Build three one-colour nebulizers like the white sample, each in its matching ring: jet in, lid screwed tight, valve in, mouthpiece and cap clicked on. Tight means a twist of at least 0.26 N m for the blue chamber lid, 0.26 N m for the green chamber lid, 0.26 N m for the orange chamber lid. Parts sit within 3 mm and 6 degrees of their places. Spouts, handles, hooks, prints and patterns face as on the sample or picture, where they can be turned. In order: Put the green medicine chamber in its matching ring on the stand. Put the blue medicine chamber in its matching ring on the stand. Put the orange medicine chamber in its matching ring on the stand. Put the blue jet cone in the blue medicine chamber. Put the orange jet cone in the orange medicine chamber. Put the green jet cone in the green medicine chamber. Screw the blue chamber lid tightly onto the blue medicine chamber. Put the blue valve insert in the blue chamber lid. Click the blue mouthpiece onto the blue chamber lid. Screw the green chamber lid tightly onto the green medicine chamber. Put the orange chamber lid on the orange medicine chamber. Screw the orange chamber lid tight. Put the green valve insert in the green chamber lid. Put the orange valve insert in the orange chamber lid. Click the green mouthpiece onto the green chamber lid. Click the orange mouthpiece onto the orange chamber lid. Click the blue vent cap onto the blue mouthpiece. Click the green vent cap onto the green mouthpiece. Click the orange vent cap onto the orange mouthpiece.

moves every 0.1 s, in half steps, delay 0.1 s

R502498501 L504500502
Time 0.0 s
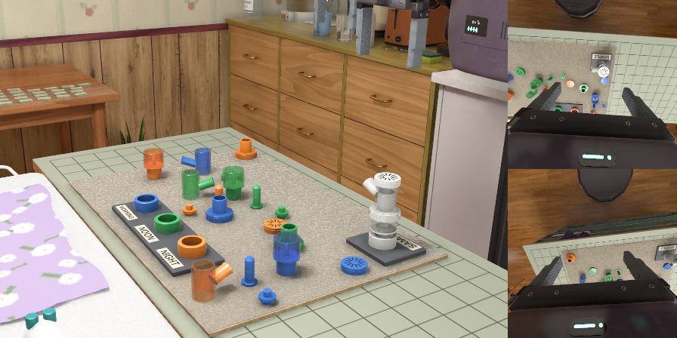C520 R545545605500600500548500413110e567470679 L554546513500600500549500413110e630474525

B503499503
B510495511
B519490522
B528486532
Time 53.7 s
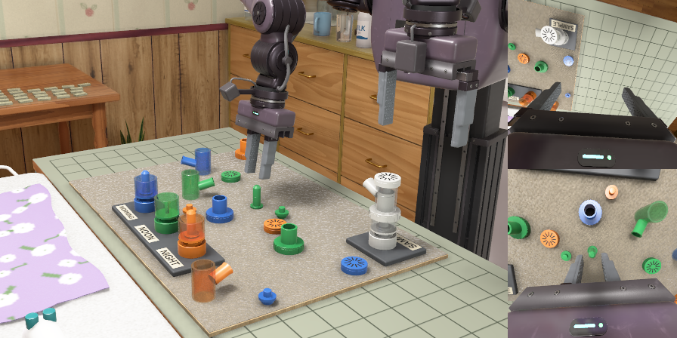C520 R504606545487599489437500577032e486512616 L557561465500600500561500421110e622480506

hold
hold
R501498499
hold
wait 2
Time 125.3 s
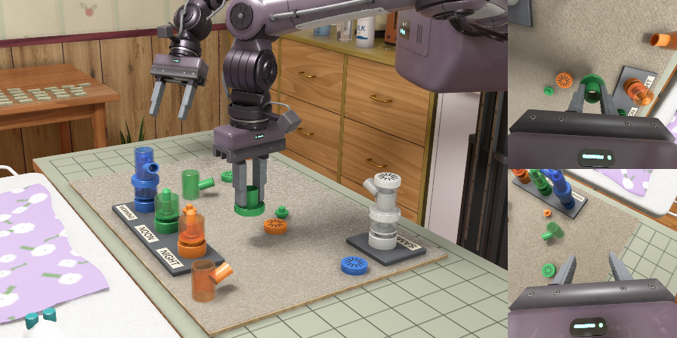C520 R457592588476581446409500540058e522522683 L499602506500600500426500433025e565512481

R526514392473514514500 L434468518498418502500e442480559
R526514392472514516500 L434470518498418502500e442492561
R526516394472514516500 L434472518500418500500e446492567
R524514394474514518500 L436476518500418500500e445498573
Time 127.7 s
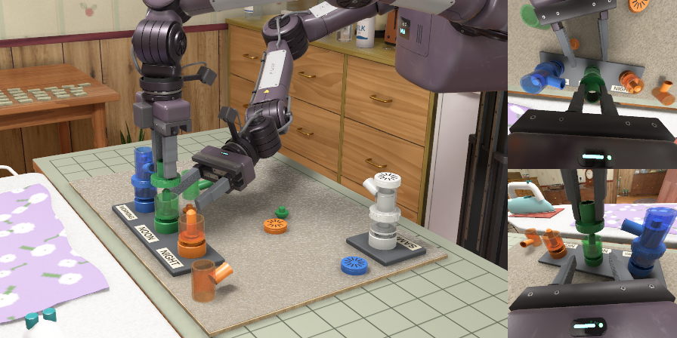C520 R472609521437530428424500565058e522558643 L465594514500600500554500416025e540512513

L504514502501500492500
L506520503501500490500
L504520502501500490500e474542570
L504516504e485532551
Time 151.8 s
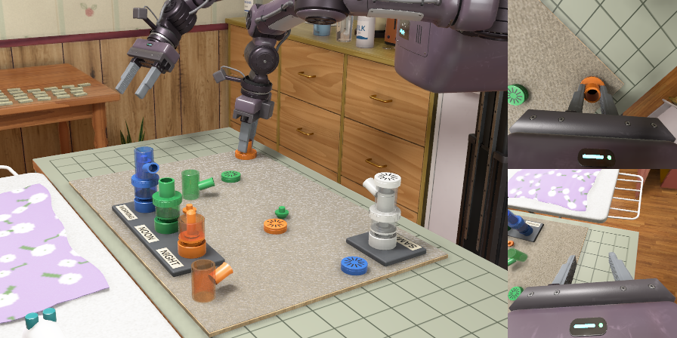C520 R433584613453570446425500566058e528526694 L497617617484599506536500593025e533523547

hold
L504492498
L502482496
L501470492
L500462482
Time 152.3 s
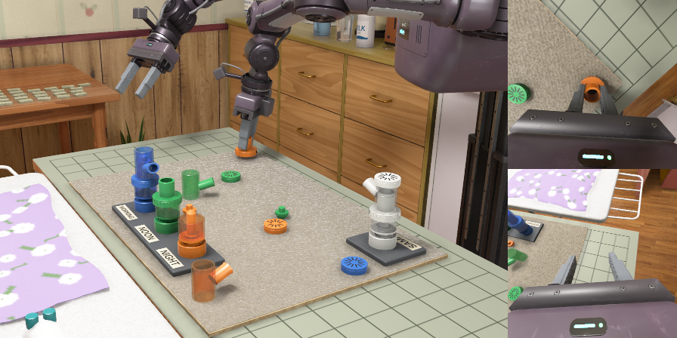C520 R433584613453570446425500566058e528526694 L498615617484599506536500593025e533522547

L496462457
L492466433
L488474409
L485480396
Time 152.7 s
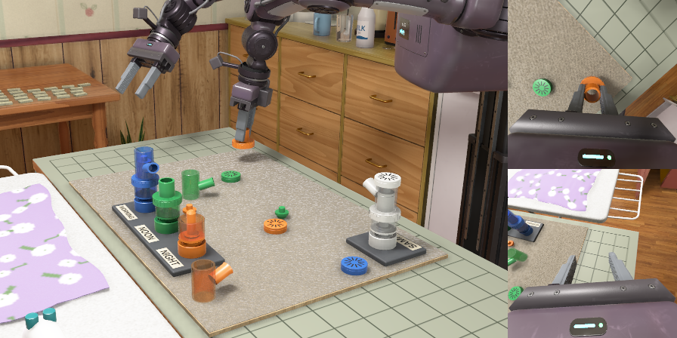C520 R433584613453570446425500566058e528526694 L496607606484598506536500593025e533518538

L486482390e518482415
L486482390e523482418
L486480392e527486424
L486482392e531488428
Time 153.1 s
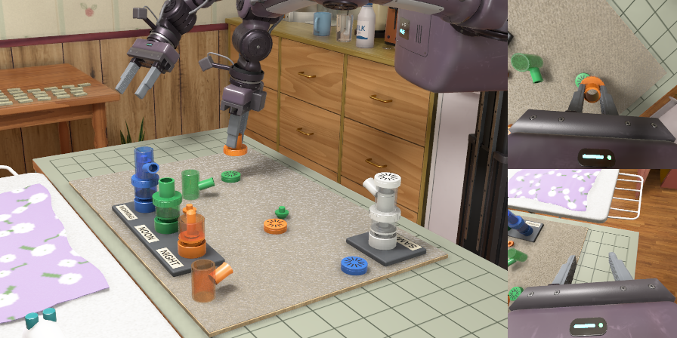C520 R433584613453570446425500566058e528526694 L492604582484598506536500593025e537513518

L484482390
L484482390
L484480390
L486482390
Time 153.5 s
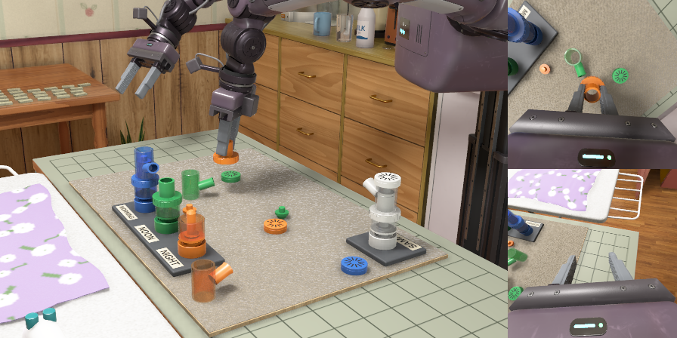C520 R433585613453570446425500566058e528526694 L488600558484599506536500593025e545511502

L486482392
L484480392
L484482392e533490469
L484482392
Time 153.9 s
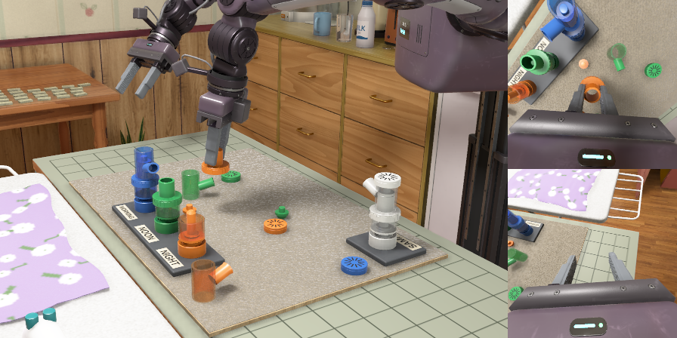C520 R433584613453570446425500566058e528526694 L484596534484599506536500593025e554510491

L486480392
L486482392
L483484394
R502498500 L485488398
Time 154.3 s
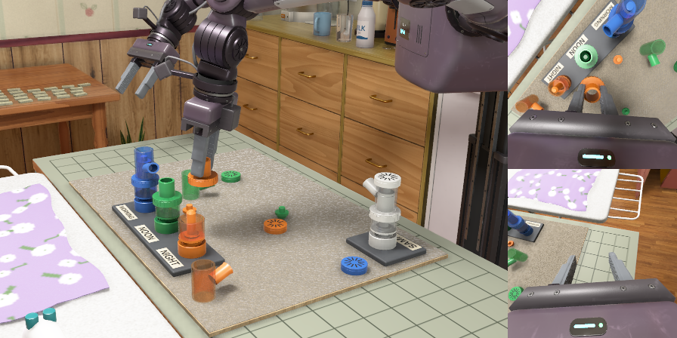C520 R433584613453570446425500566058e528526694 L480592511484599507536499593025e561509485

L488498415
L494508437
L497510466
L499506486
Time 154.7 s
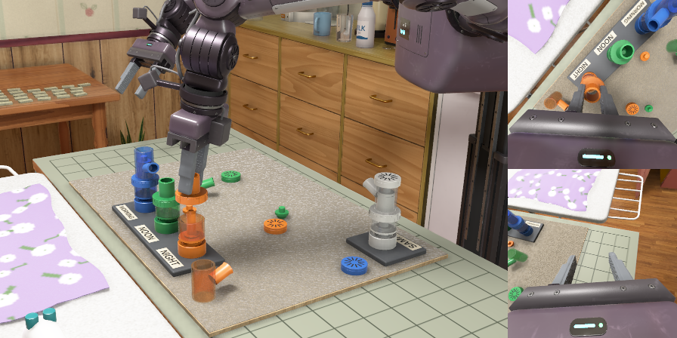C520 R433584613453570446425500566058e528526694 L477593493484599507536500593025e562510484

L502504498
hold
hold
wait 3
L504498504
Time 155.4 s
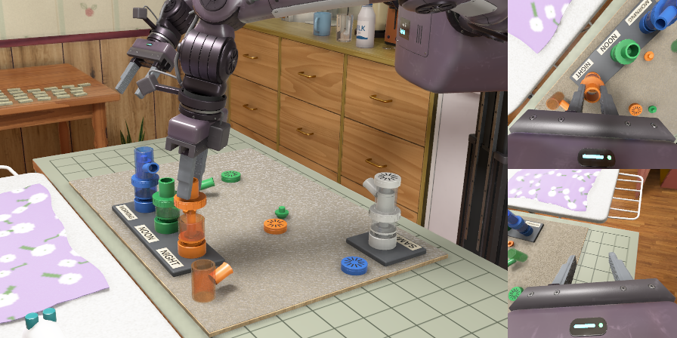C520 R433584613453570446425500566058e528526694 L477594493484599506536500593025e562510484

hold
hold
hold
L502504500502500496500
L502512500503500494500
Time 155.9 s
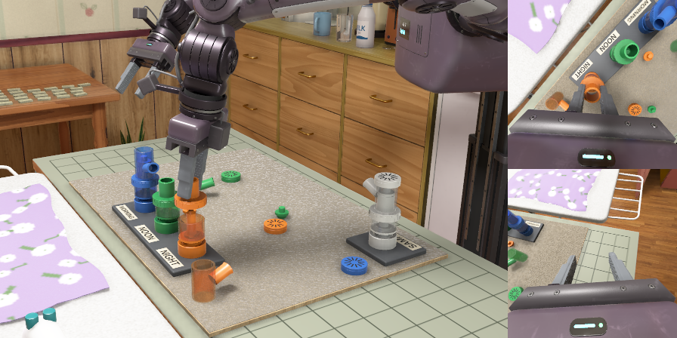C520 R433584613453570446425500566058e528526694 L477594493484599506536500593025e562510484

L502518502503500492500
L500520502503500490500
L502516500
L502512502500500498500
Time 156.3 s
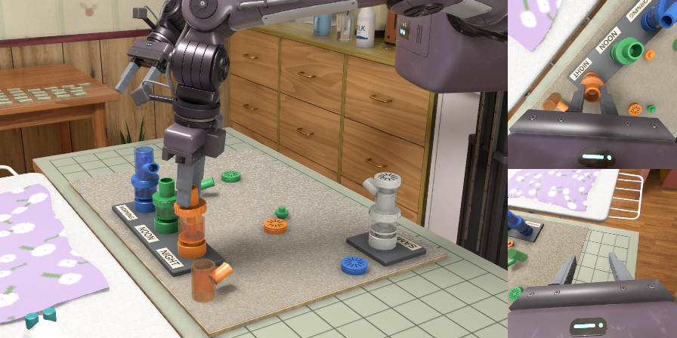C520 R433584613453570446425500566058e528526694 L477597493490599509536495593025e557512487

L504508500
L506504501
L506502503
L506504503500500502500
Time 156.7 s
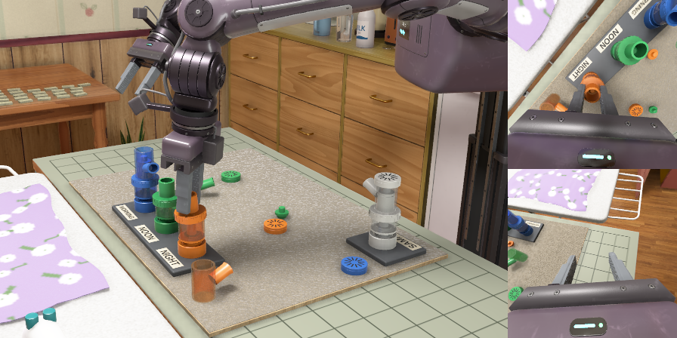C520 R433584613453570446425500566058e528526694 L477600493491599509536495593025e557513488

L504506500497500508500
L504506500495500514500
L504504502497500512500
L504504500
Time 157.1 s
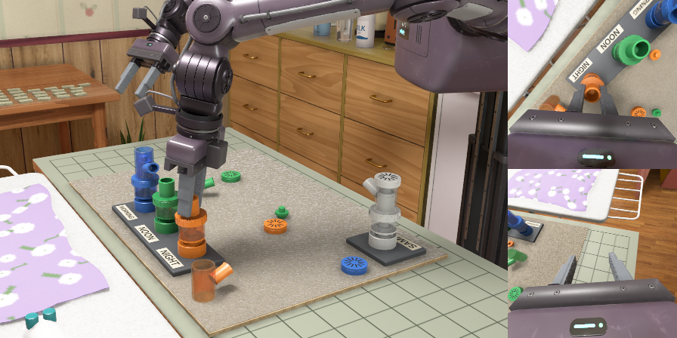C520 R433584613453570446425500566058e528526694 L477601493486599507536499593025e560514484

L502504500
hold
hold
hold
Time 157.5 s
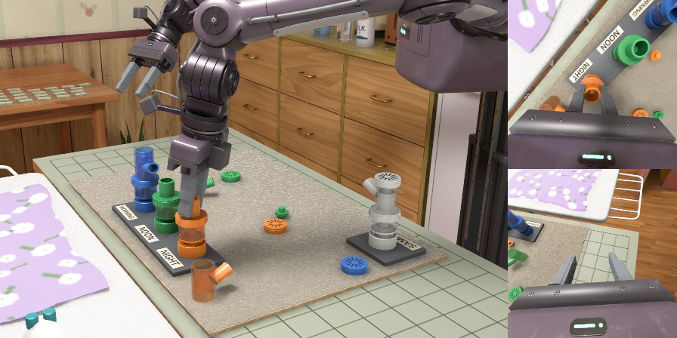C520 R433584613453570446425500566058e528526694 L477601493484598506536500593025e561514483

L502504500500500500513
hold
hold
hold
hold
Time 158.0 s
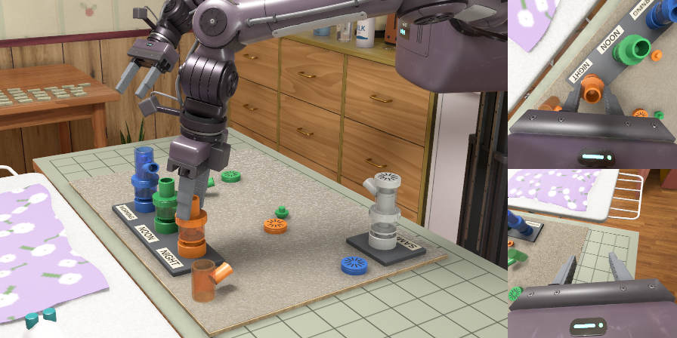C520 R433585613453570446425500566058e528526694 L477602493484599506536500593038e561514484

L504498500
R504494500
R504484500 L504492500
R502470500 L502484500
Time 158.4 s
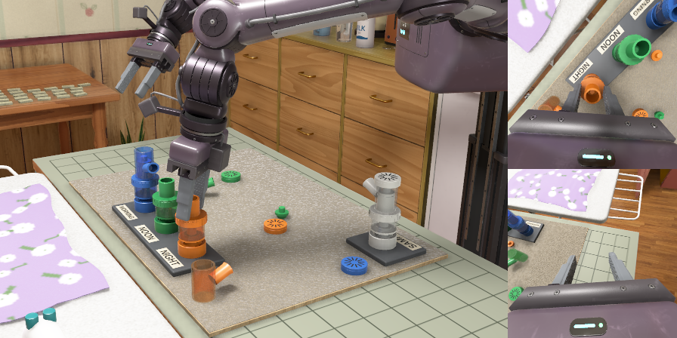C520 R433584613453570446425500566058e528526694 L477602493484599506536500593038e561514483

R502462500 L502468500
R502464500 L504456502
R504480500 L504442502e497472510
L504434502
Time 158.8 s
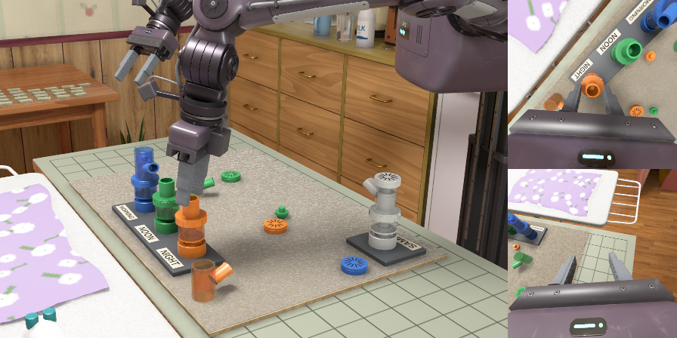C520 R433577613453570446425500566058e528524694 L477595493484598506536500593038e562512483

L502442502
R502500502 L502460500
L502480500
hold
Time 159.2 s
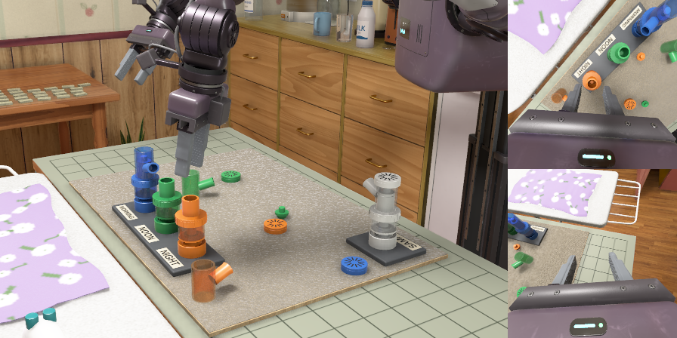C520 R433577613453570446425500566058e528523694 L477584493484598506536500593038e563506484

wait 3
R504498502
R502498504
R502498502
hold
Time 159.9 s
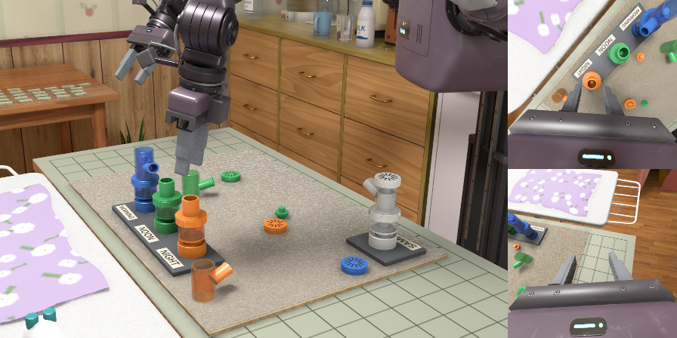C520 R433577613453570446425500566058e528523694 L477584493484599506536500593038e563506484

hold
hold
B498504500
B494515499
B489530497
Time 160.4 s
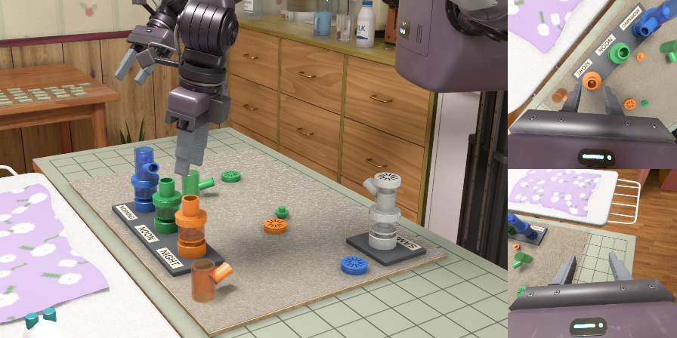C520 R433577613453570446425500566058e528523694 L477584493484599506536500593038e563506484

B484541496
B482546496
R507496493502500500500 B483543496
B487533497
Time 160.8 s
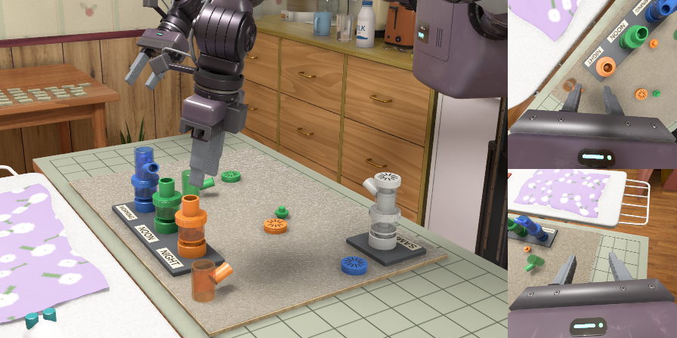C520 R443577599453570447425500566058e538523680 L485584479484598507537500593038e571506469

B493518498
hold
hold
hold
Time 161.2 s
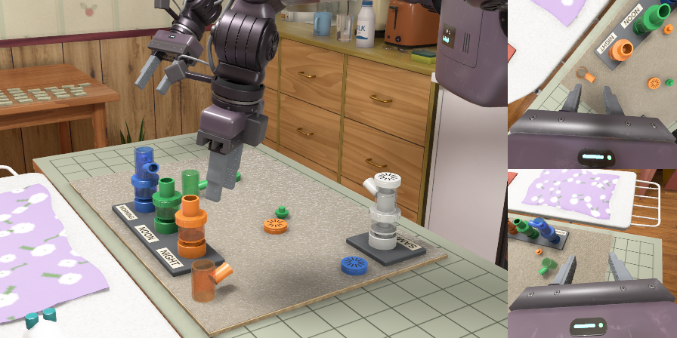C520 R448577591452571448426499567058e543523671 L490584470484598507537499593038e574506461

hold
R511490489
hold
hold
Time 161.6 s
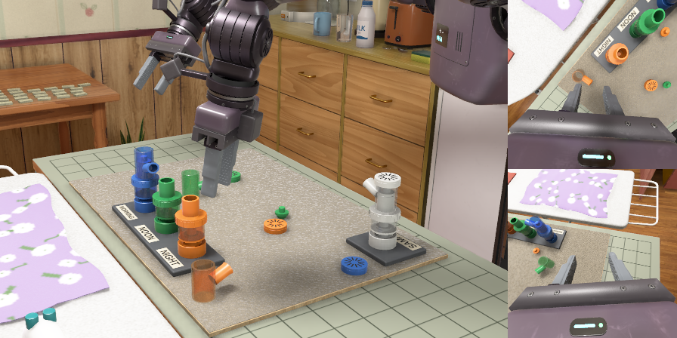C520 R447577593453571447426500567058e543523672 L489584472484599507537500593038e575506462

hold
hold
hold
R509500487498500502500 L504498502500492500504
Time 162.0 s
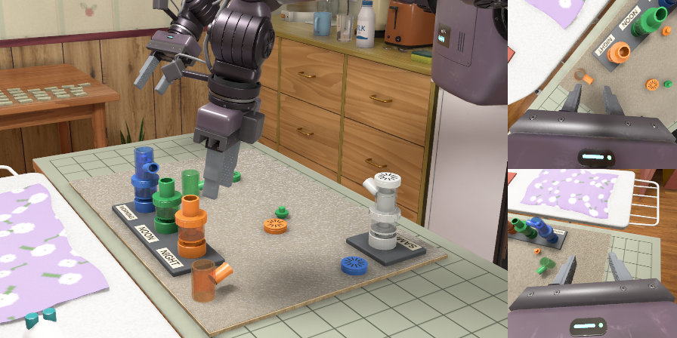C520 R447577592453571448426500567058e543523671 L489584472484599507537500593038e575506461

R516502469496498504500 L502498502500482500500
R524508444494496506500 L500500504500466500500
R532512424491496507500 L497502508500452498500
R537516406489494509500 L495504512500438496500
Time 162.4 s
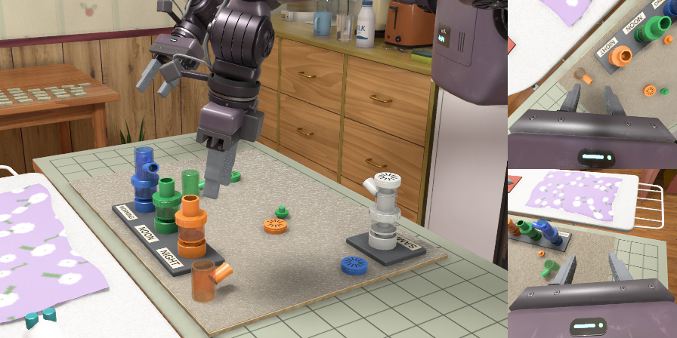C520 R450578586452568445425500566058e543525671 L489584472483599504524500597042e574506462

R539518401487494511500 L495504512500426496500e470498528
R542518397487494511500 L495504512498420496500e469492534
R543516399487494511500 L497502514500420498500e465490538
R543516399487494509500 L497502516502418498500e465494540
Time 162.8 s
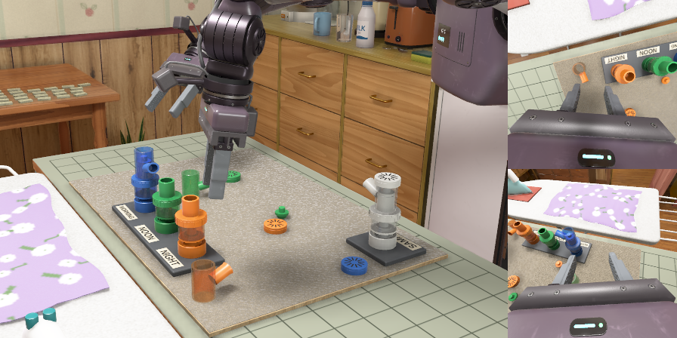C520 R458582564449559437422500563058e540531667 L487585474487599496471500596042e570506466

R543516399487494509500 L497502516502418498500e465494544
R544516397485492511500 L497504516502418498500e463500545
R541516399485492511500 L497502516502418498500e465504546
R541516401487494509500 L497502516502418498500e465508546
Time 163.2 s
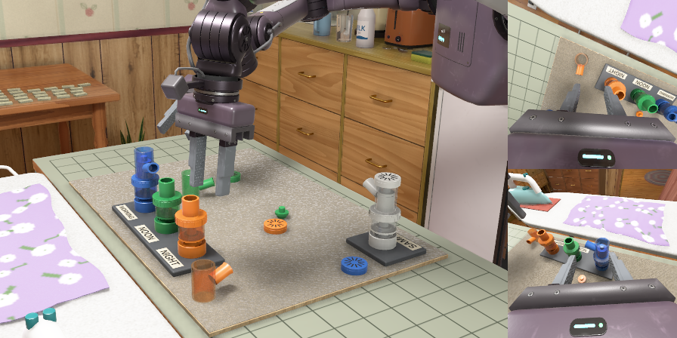C520 R467586541449549429419500559058e536538657 L486586478493599491420500561042e564504473

R543518399487494509500 L497502516502420498500e466508548
R541522401487494509500 L499504518504420498500e471508546
R541530409487494509500 L497504518504418500500e473514542
R536546422487496507500 L497502518504418502500e473514538
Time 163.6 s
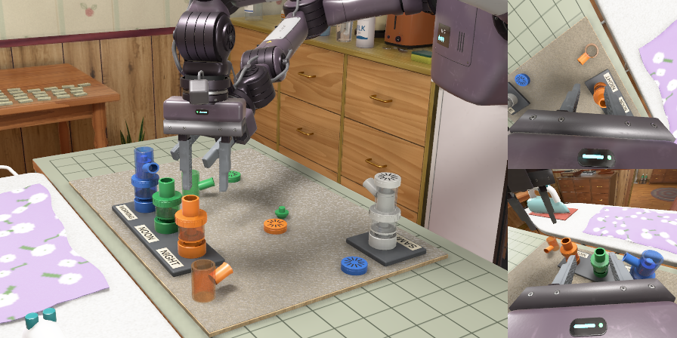C520 R476591518450538423416500555058e534546643 L484587481500600491400500503042e558505482

R529562436490496505500 L497504520502418500500e479512541
R521564455494496504500 L497504520502418500500e479516539
R514556473496498504500 L497502520502420502500e482516531
R509538489 L497502520502418502500e488516523
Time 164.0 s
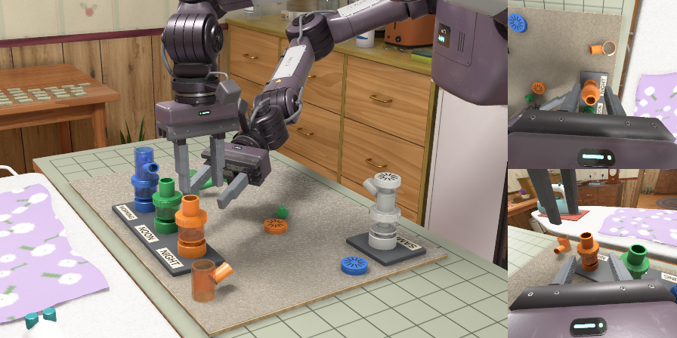C520 R482603503451531419414500552058e535556630 L482588484504600495417500444042e554506488

R506520496 L497502520502418504500e489514519
L497502520502418504500e491512515
L497504520502420504500e491512513
L495504518502420504500e491512513
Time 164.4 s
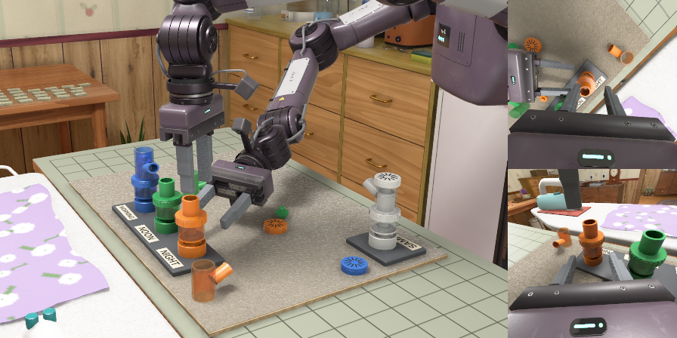C520 R483609501451529418414500552058e537560626 L481589488504600498466500406042e553508490

L495504518500420504500e491514513
L497504518500424502500e491514515
L499508516500434502500e493512512
L499510510500448502500
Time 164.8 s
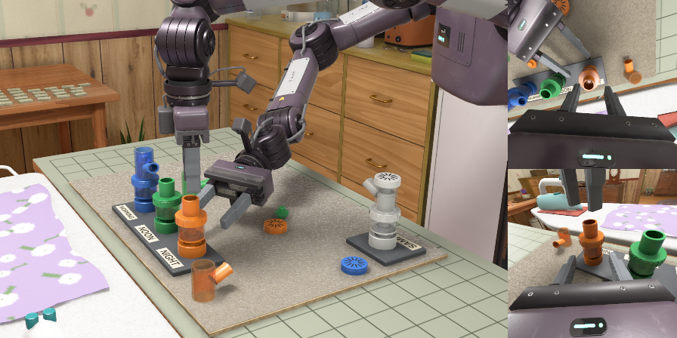C520 R483609501451530418414500552058e537560626 L478590492502600500524500403042e552509491

L502510506500464502500
L502508506500480502500
L504504502
L506502502500498500500
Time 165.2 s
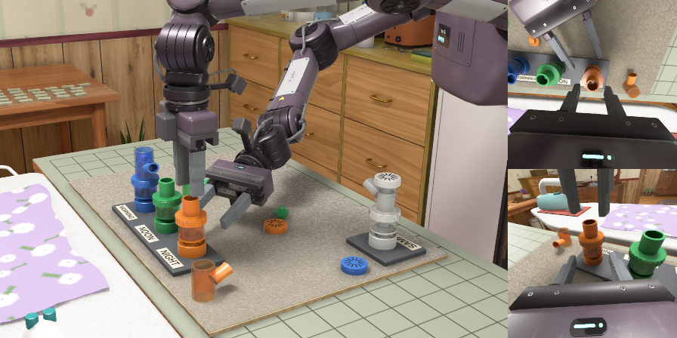C520 R483609501451530418414500552058e537560626 L477593493500600500551500414042e552511490

hold
hold
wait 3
L508498505
hold
